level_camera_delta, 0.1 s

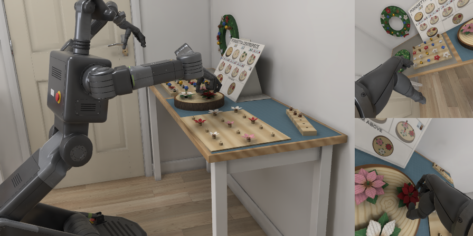R 124 438 1719, -1 100 -4, 99 1 -12, 28, tips 16 17 107, 16 77 108, 6 44 74, -10 40 66, -21 39 59. L -243 237 2045, 0 100 0, -85 0 -52, 96, tips 15 12 123, 21 -106 124, 4 -106 125, -13 -107 122, -28 -104 102. Base. Camera 501, -2 30 95, 100 5 0

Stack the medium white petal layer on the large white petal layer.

R500483497500499500501t500500500i500500500m500500499r500500500l501500500 L500500500 B500500500
